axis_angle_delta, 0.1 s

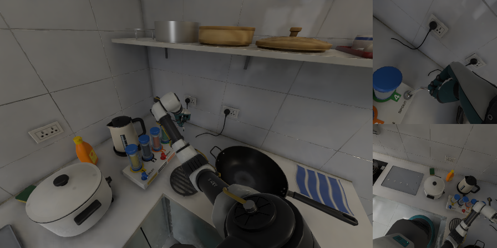R 539 -499 1015, 2 -2 -100, 25 -97 2, 0, tips 14 40 124, 23 46 124, 6 50 125, -10 41 63, -21 40 57. Base. Head -45 34. Camera 72 -66 1466, 57 -59 -58, -71 -71 2

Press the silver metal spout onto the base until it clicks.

position: -0.2 0.0 0.8; rotation: 0.52 0.85 -0.02 1.1; gripper: 1.3; thumb: 0.1 -0.9 0.0; index: 0.2 1.5 0.2; middle: 0.0 1.2 0.0; ring: 0.0 -0.1 0.2; little: 0.0 0.0 0.2
base: 0.0 0.0 0.0
head: 0.1 0.0
